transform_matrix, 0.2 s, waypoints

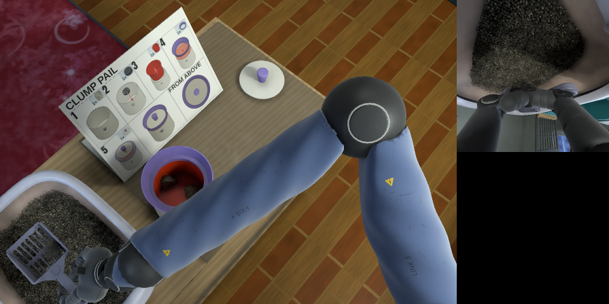R 775 161 148, 45 45 -77, -70 71 1, 0, tips 0 -3 165, 15 -27 117, -15 32 178. Base. Camera 444 -28 1173, 30 -26 -92, -65 -76 0
matrix: -0.556 -0.700 0.449 0.775 -0.538 0.714 0.448 0.161 -0.634 0.007 -0.773 0.148; gripper: 0.000; thumb: 0.000 -0.003 0.165; index: 0.015 -0.027 0.117; middle: -0.015 0.032 0.178
base: 0.000 0.000 0.000

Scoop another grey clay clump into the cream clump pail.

matrix: -0.479 -0.697 0.534 0.789 -0.530 0.714 0.457 0.131 -0.700 -0.064 -0.711 0.149; thumb: 0.000 0.003 0.162; middle: -0.015 0.014 0.173
base: 0.000 0.000 -0.004
